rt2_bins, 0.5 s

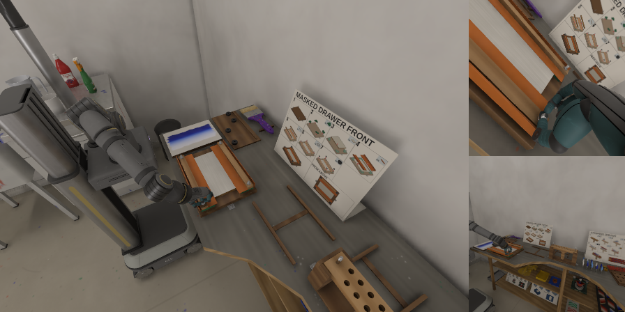R 285 -448 46, 2 0 -100, 100 1 2, 4, tips 14 27 90, 15 50 91, 6 38 53. Base. Camera 228 -887 703, 28 65 -71, 89 -45 -5

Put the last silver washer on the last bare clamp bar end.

0 128 128 128 128 128 128 232 127 123 130 127 133 129 128 128 130 128 128 128
